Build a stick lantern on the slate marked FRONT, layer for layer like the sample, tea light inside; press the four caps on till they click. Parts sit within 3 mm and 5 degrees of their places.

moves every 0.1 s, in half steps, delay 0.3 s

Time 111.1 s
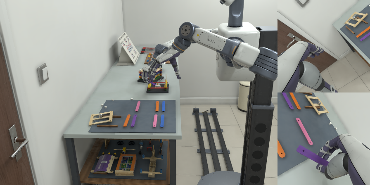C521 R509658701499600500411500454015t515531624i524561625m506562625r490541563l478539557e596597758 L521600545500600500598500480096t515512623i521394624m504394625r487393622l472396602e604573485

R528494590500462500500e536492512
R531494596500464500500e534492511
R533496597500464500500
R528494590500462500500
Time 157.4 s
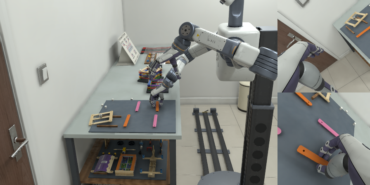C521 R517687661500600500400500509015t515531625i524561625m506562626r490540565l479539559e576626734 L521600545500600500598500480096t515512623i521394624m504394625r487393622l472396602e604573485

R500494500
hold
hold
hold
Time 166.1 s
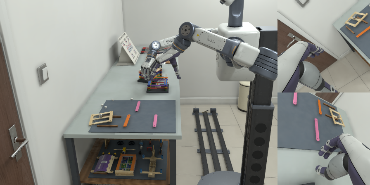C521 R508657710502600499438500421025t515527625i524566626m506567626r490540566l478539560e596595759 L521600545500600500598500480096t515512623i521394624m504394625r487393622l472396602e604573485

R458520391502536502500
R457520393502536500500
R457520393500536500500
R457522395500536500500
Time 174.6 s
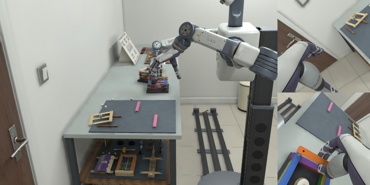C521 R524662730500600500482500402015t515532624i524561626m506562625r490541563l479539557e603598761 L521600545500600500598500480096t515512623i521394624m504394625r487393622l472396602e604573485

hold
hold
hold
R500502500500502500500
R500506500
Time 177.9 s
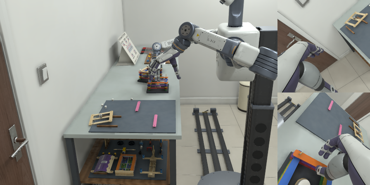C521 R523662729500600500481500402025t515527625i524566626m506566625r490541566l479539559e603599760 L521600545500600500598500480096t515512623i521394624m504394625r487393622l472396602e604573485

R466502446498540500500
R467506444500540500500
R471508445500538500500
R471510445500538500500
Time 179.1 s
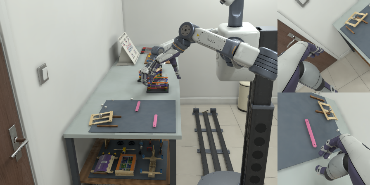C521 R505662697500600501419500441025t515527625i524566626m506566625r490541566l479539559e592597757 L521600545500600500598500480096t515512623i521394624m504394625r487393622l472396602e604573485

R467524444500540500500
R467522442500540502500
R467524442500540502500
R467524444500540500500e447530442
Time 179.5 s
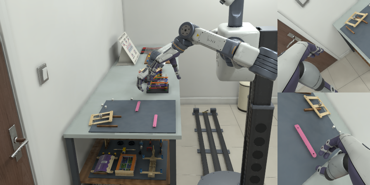C521 R498667685500600500406501465025t515527625i524566626m506566625r490541566l479539559e581601750 L521600545500600500598500480096t515512623i521394624m504394625r487393622l472396602e604573485

R468524446500538500500e446526437
R472524449500536500500
R477526454500532500500
R484528470500522500500
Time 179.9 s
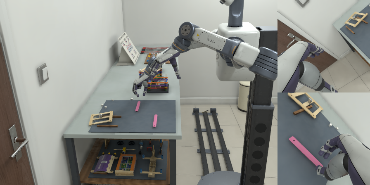C521 R491672673500600500400500493025t515527625i524566626m506566625r490541566l479539559e570608739 L521600545500600500598500480096t515512623i521394624m504394625r487393622l472396602e604573485

R491528484
R497520495
hold
hold
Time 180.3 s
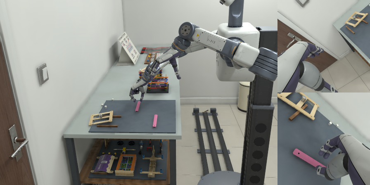C521 R487677665500600500401501512025t515527625i524566626m506566625r490541566l479539559e563614728 L521600545500600500598500480096t515512623i521394624m504394625r487393622l472396602e604574485

hold
R500514502
R500528502
R500534502
R500528500
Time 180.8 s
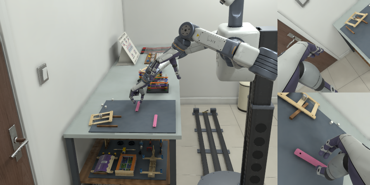C521 R486679665500600500401500512025t515527625i524566626m506566625r490541566l479539559e562615727 L521600545500600500598500480096t515512623i521394624m504394625r487393622l472396602e604574485

R500522500
R500518498
R500510500
hold
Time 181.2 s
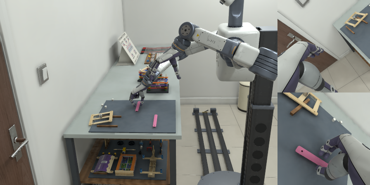C521 R486684665500600500401500512025t515527625i524566626m506566625r490541566l479539559e563618725 L521600545500600500598500480096t515512623i521394624m504394625r487393622l472396602e604574485

Rt500506500i500494500m500495500
hold
Rt500506500i500494500m500495500
Rt500507500i499494500m500495500
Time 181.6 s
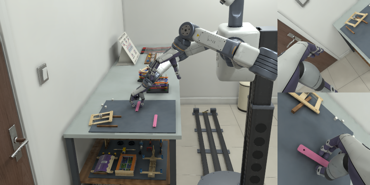C521 R486687665500600500401500512025t515527625i524566626m506566625r490541566l479539559e563619725 L521600545500600500598500480096t515512623i521394624m504394625r487393622l472396602e604574485

Rt500502499i499499500m500495500
Rt500505498i499498499m500499499
Rr500500498l500500499
R500500500l500500498
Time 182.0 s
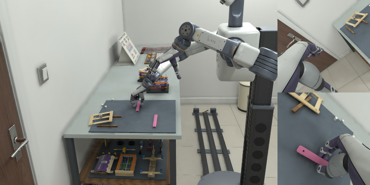C521 R486686665500600500401500512016t515530625i524560626m506561626r490541566l479539559e563619725 L521600545500600500598500480096t515512623i521394624m504394625r487393622l472396602e604574485

R500498500r500500497
R500496500
R500494500
hold
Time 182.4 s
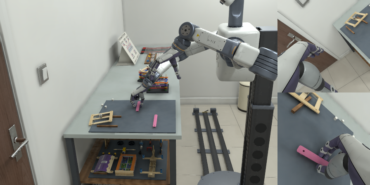C521 R486687665500600500401500512015t515531624i524561626m507561625r490541564l479539558e563619725 L521600545500600500598500480096t515512623i521394624m504394625r487393622l472396602e604574485

hold
hold
R500486500e495486503
R502468502
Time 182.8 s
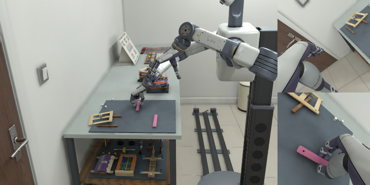C521 R486686665500600500401500512015t515531624i524561626m507561625r490541563l479539557e563619725 L521600545500600500598500480096t515512623i521394624m504394625r487393622l472396602e604574485

R509442516
R522426533
R537430557
R548446573e550462572
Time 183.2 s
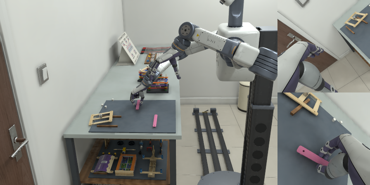C521 R486683665500600500401500512015t515531624i524561626m507561625r490541563l479539557e563617726 L521600545500600500598500480096t515512623i521394624m504394625r487393622l472396602e604573485

R554456583e562464574
R556458585e569464572
R556460583e576468567
R556460585e577464559
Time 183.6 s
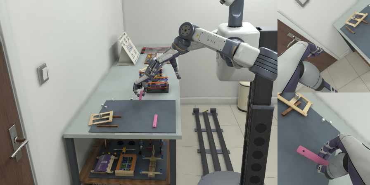C521 R493670675500600500401500512015t515531624i524561626m507561625r490541563l479539557e569610738 L521600545500600500598500480096t515512623i521394624m504394625r487393622l472396602e604573485

R556462585500502500500
R558466586
R557478588
R559488590
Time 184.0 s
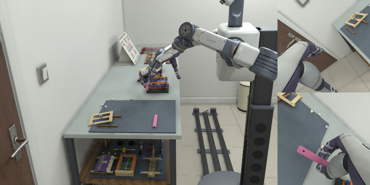C521 R505661693500600500401500512015t515531624i524561626m507561625r490541563l479539557e585603752 L521600545500600500598500480096t515512623i521394624m504394625r487393622l472396602e604573485

R560496592
R560496592
R560496592
R559494590
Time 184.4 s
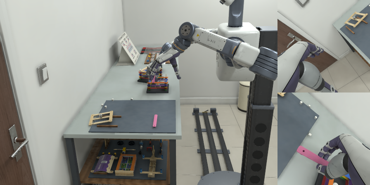C521 R517656711500600500401500513015t515531624i524561626m507561625r490541563l479539557e604597761 L521600545500600500598500480096t515512623i521394624m504394625r487393622l472396602e604573485

R557496588
R553498581
R537510557
R520518531
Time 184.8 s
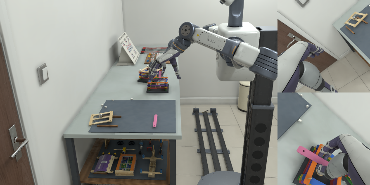C521 R529655729500600500401500513015t515531624i524561626m507561625r490541563l479539557e626591765 L521600545500600500598500480096t515512623i521394624m504394625r487393622l472396602e604573485

R506518511500500498500
R501508504
hold
hold
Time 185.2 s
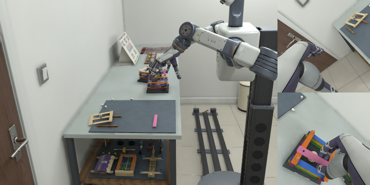C521 R537656741500600500401500513015t515531624i524561626m507562625r490541563l479539557e637587764 L521600545500600500598500480096t515512623i521394624m504394625r487393622l472396602e604573485

hold
R507508497502506502500
R511518496502510502500
R509520496
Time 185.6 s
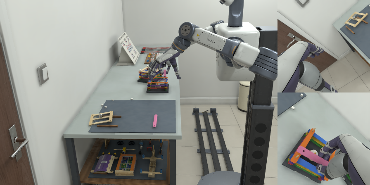C521 R538658742501600500401501513015t515531624i524561626m507561625r490541563l479539557e637587764 L521600545500600500598500480096t515512623i521394624m504394625r487393622l472396602e604573485

R502514498
R500510500
R500510500
hold
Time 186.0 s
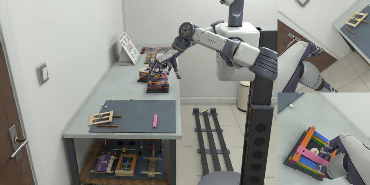C521 R539660741500600501402499517015t515531624i524561626m507562625r490541563l479539557e638587764 L521600545500600500598500480096t515512623i521394624m504394625r487393622l472396602e604573485

hold
hold
R500502500
R500504502
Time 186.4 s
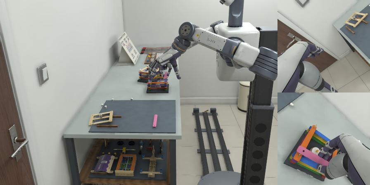C521 R539662741499600501402499517015t515531624i524561626m507562625r490541563l479539557e637588764 L521600545500600500598500480096t515512623i521394624m504394625r487393622l472396602e604573485

R500506502
R500506500
R500506500
R500508500
R500516500
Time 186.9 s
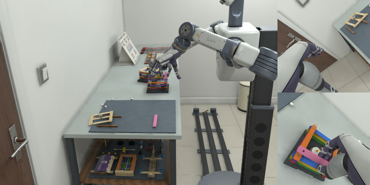C521 R539663742499600501402499517015t515531624i524561626m507562625r490541563l479539557e637588764 L521600545500600500598500480096t515512623i521394624m504394625r487393622l472396602e604573485

R500522500
R500522500
R500518500t500503500l500500499
R500510500t500501500i500499500m500499500l500500499
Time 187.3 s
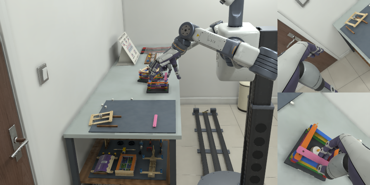C521 R539665742500600501402499517015t515531624i524561626m507562625r490541563l479539557e637588764 L521600545500600500598500480096t515512623i521394624m504394625r487393622l472396602e604573485

Rt500499500i500501500m500501500l500500501
Rt500497500i500504500m500504500l500500501
R500500500t500496500i500505500m500505500
Ri500505500
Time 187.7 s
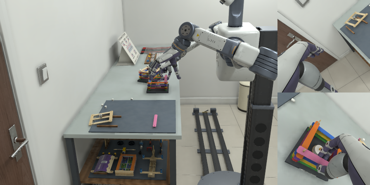C521 R539668742500600501401499517016t515530625i524561626m507562625r490541563l478539557e635589764 L521600545500600500598500480096t515512623i521394624m504394625r487393622l472396602e604573485

Rt500499500r500500502l501500501
hold
Rr500500502l501500502
Rr500500502l500500501
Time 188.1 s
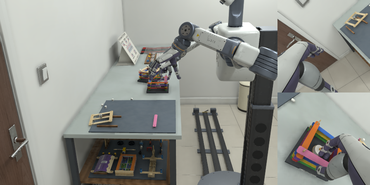C521 R539668742500600501402499517024t515527625i524565626m507566625r490541563l478539557e635589764 L521600545500600500598500480096t515512623i521394624m504394625r487393622l472396602e604573485

Rl500500501
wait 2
R500484500
R500464498
R497440483
R492430461
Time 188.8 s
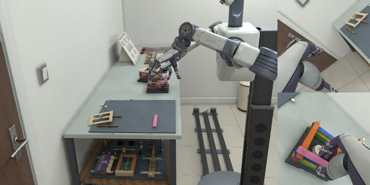C521 R539668742500600501402499517025t515527625i524567626m507567625r490541566l479539560e635589764 L521600545500600500598500480096t515512623i521394624m504394625r487393622l472396602e604573485

R484450429
R480484402500498500500
R474502388e416526501
R474506388e407526497
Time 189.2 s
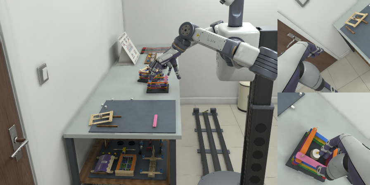C521 R538658738499600501402499517025t515527625i524567626m507567625r490541566l479539560e637588764 L521600545500600500598500480096t515512623i521394624m504394625r487393622l472396602e604573485

R474506388e396530488
R477512387500498498500e392536481
R476516389
R476520389
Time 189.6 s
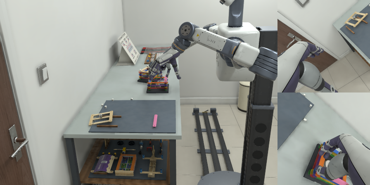C521 R533656717499600501401499517025t515527625i524567626m507567625r490541566l479539560e622592764 L521600545500600500598500480096t515512623i521394624m504394625r487393622l472396602e604573485

R476522389
R476522389498498500500e395542443
R476522389e398538433
R478520391e403536425
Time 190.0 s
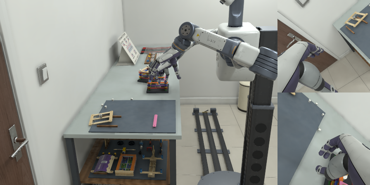C521 R529659694500600501401500516025t515527625i524567626m507567625r490541566l479539560e599601759 L521600545500600500598500480096t515512623i521394624m504394625r487393622l472396602e604573485

R478520389
R477522387
R475522386500498500500
R476520389e434528404
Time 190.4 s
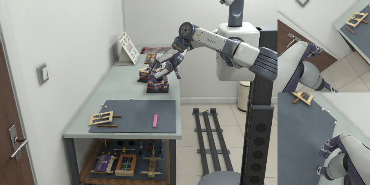C521 R524663672500600500401500515025t515527625i524567626m507567625r490541566l479539560e578609746 L521600545500600500598500480096t515512623i521394624m504394625r487393622l472396602e604573485

R476520389e441522402
R476520391e450522398
R476522389e459522395
R478522391500498500500e467520395
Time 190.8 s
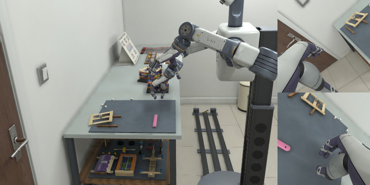C521 R519668648500600501401500514025t515527625i524567626m507567625r490541566l479539560e563617726 L521600545500600500598500480096t515512623i521394624m504394625r487393622l472396602e604573485

R479522395e476516401
R481524404498498502500e484514409
R487526436
R492530468
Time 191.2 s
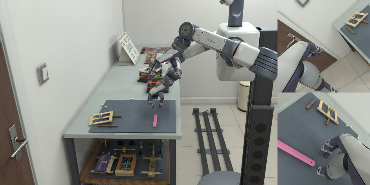C521 R514672626501600501401500514025t515527625i524567626m507567625r490541566l479539560e553621704 L521600545500600500598500480096t515512623i521394624m504394625r487393622l472396602e604573485

R498520491500500500500
hold
R500500500
hold
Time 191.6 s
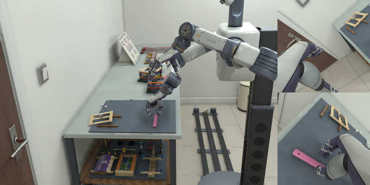C521 R511678612500600500401500513025t515527625i524567626m507567625r490541566l479539560e552624691 L521600545500600500598500480096t515512623i521394624m504394625r487393622l472396602e604573485

hold
R500514502
R502528502
R502534502
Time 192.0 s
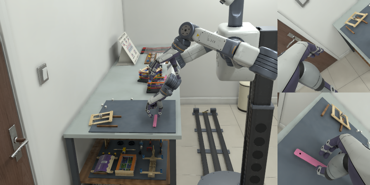C521 R511679611500600500401500513025t515527625i524567626m507567625r490541566l479539560e552624690 L521600545500600500598500480096t515512623i521394624m504394625r487393622l472396602e604573485

R500528500
R500522500
R500516500
R500510500
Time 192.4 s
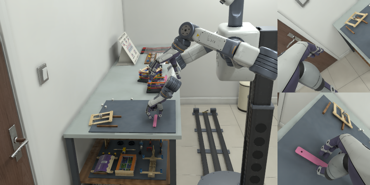C521 R511683612500600500401500513025t515527625i524567626m507567625r490541566l479539560e553626690 L521600545500600500598500480096t515512623i521394624m504394625r487393622l472396602e604573485

hold
hold
Rt500506500i500494500m500494500
hold
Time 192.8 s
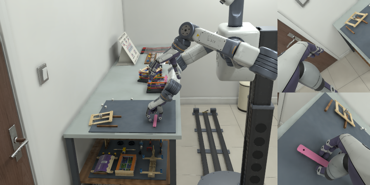C521 R511687612500600500401500513025t515527625i524567626m507567625r490541566l479539560e554628689 L521600545500600500598500480096t515512623i521394624m504394625r487393622l472396602e604573485

Rt501507500i500494500
Rt501507500i500493500m500494500
Rt501504499i500498499m500498499
Rt501505498i500498499r500500499l500500499
R500502500r500500498l500500498
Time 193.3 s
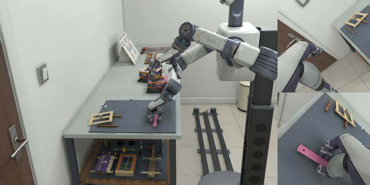C521 R511687612500600500401500513016t514530625i524562626m507562626r490541566l479539560e554628689 L521600545500600500598500480096t515512623i521394624m504394625r487393622l472396602e604573485

R500498500r500500497
R500496500l501500498
R498494500
R500496500
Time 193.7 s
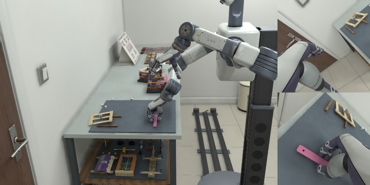C521 R511687612500600500401500513015t515531625i524561626m507561625r490541565l478539559e554628689 L521600545500600500598500480096t515512623i521394624m504394625r487393622l472396602e604573485

hold
hold
hold
R500484500
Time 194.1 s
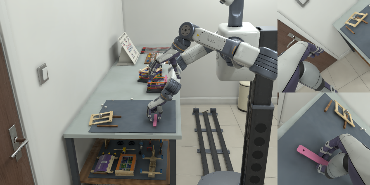C521 R511686612500600500401500513015t515531625i524561626m507562625r490540563l479539557e554628690 L521600545500600500598500480096t515512623i521394624m504394625r487393622l472396602e604573485

R499466504e490480508
R499442524e488470530
R498432551e491464553
R497444581e502470580
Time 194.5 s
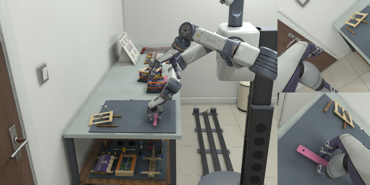C521 R511684612500600500401500513015t515531625i524561626m507562625r490540563l479539557e554627690 L521600545500600500598500480096t515512623i521394624m504394625r487393622l472396602e604573485

R497462602e514474597
R497476612e527478604
R497478612e534474601
R497478612e540472600
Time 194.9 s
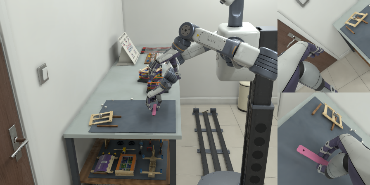C521 R511672624500600500401500513015t515531625i524561626m507562625r490540563l479539557e552621700 L521600545500600500598500480096t515512623i521394624m504394625r487393622l472396602e604573485

R497478612e545472595
R497480612e552472591
R495480609e558470586
R495478609e561466580
